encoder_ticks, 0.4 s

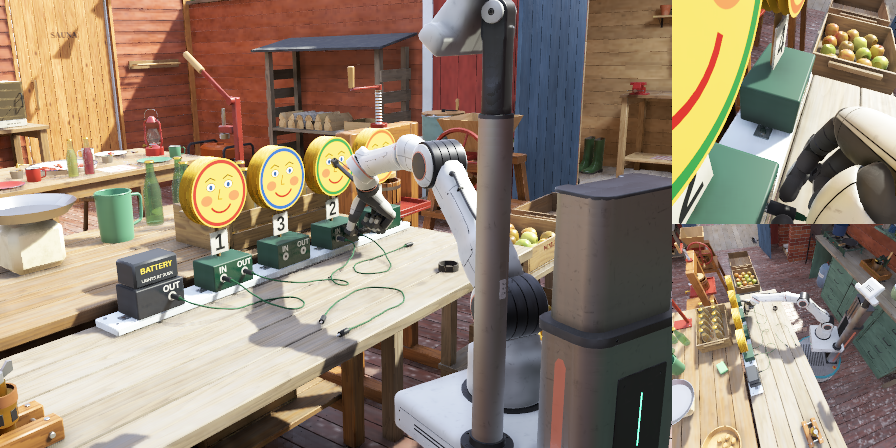R joints 8 42 62 -39 55 72, 874 -158 45, 34 25 -91, 29 -95 -15, 5, tips 22 47 154, 26 83 157, 10 63 90, -14 60 80, -31 59 73. Torso joints 353. Base. Camera -825 866 609, 84 -47 -26, -50 -87 -3
2144,2529,2754,1604,2671,2866,5,22,47,154,26,83,157,10,63,90,-14,60,80,-31,59,73,353,0,0,2048

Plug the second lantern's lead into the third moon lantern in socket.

2150,2471,2821,1549,2686,2947,20,24,38,154,24,96,157,9,62,104,-15,58,89,-30,57,80,353,0,0,2048
